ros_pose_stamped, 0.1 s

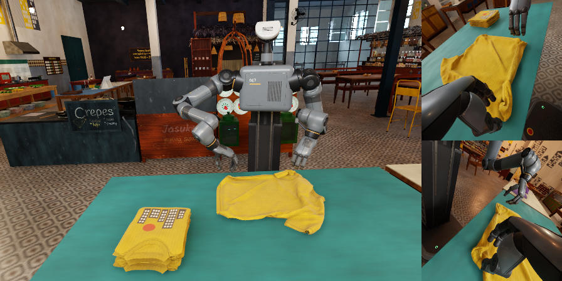R 454 -160 880, -13 -4 -99, -30 95 1, 36, tips 17 21 123, 26 73 125, 6 73 125, -15 73 121. L 343 168 885, -40 -11 -91, -86 37 34, 36, tips 17 -21 124, 26 -73 125, 6 -73 125, -15 -73 121. Base. Camera 1487 41 1367, -92 -24 -32, -24 97 -3
right_pose: {position: {x: 0.4544, y: -0.1597, z: 0.8795}, orientation: {x: 0.153, y: -0.986, z: 0.008, w: 0.067}}
right_gripper: {position: 0.0355}
right_thumb: {thumb_x: 0.0165, thumb_y: 0.0209, thumb_z: 0.1233}
right_index: {index_x: 0.0259, index_y: 0.0730, index_z: 0.1248}
right_middle: {middle_x: 0.0056, middle_y: 0.0729, middle_z: 0.1246}
right_ring: {ring_x: -0.0149, ring_y: 0.0732, ring_z: 0.1211}
left_pose: {position: {x: 0.3429, y: 0.1684, z: 0.8848}, orientation: {x: 0.555, y: -0.804, z: -0.072, w: 0.200}}
left_gripper: {position: 0.0357}
left_thumb: {thumb_x: 0.0165, thumb_y: -0.0208, thumb_z: 0.1239}
left_index: {index_x: 0.0259, index_y: -0.0729, index_z: 0.1247}
left_middle: {middle_x: 0.0056, middle_y: -0.0730, middle_z: 0.1249}
left_ring: {ring_x: -0.0149, ring_y: -0.0727, ring_z: 0.1212}
base: {forward: 0.0000, left: 0.0000, turn_left: 0.000}

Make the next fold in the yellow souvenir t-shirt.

right_pose: {position: {x: 0.4677, y: -0.1709, z: 0.8985}, orientation: {x: 0.131, y: -0.990, z: 0.006, w: 0.053}}
right_gripper: {position: 0.0360}
right_thumb: {thumb_x: 0.0166, thumb_y: 0.0205, thumb_z: 0.1234}
right_index: {index_x: 0.0257, index_y: 0.0728, index_z: 0.1248}
right_middle: {middle_x: 0.0056, middle_y: 0.0727, middle_z: 0.1245}
right_ring: {ring_x: -0.0147, ring_y: 0.0729, ring_z: 0.1210}
left_pose: {position: {x: 0.3501, y: 0.1883, z: 0.9015}, orientation: {x: 0.525, y: -0.832, z: -0.058, w: 0.170}}
left_gripper: {position: 0.0370}
left_thumb: {thumb_x: 0.0166, thumb_y: -0.0199, thumb_z: 0.1239}
left_index: {index_x: 0.0257, index_y: -0.0731, index_z: 0.1247}
left_middle: {middle_x: 0.0056, middle_y: -0.0736, middle_z: 0.1249}
left_ring: {ring_x: -0.0148, ring_y: -0.0731, ring_z: 0.1212}
